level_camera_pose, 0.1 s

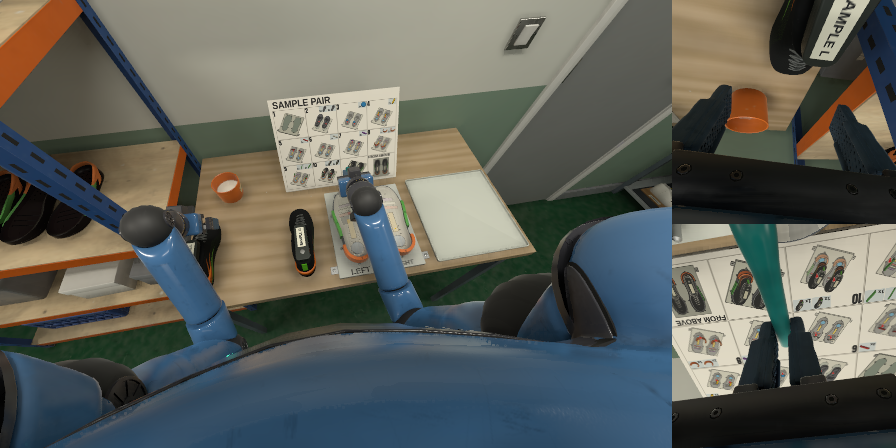R 42 579 517, -13 52 85, -98 5 -18, 15. L -382 558 314, -21 85 48, -97 -13 -20, 94. Base. Head -10 60. Camera 702, 0 87 50, 100 0 0
R510645379487552585402505482015 L404640329479585548403487480094 B500500500 E500500

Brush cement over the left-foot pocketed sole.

R509645369483553583403506476000 E499500
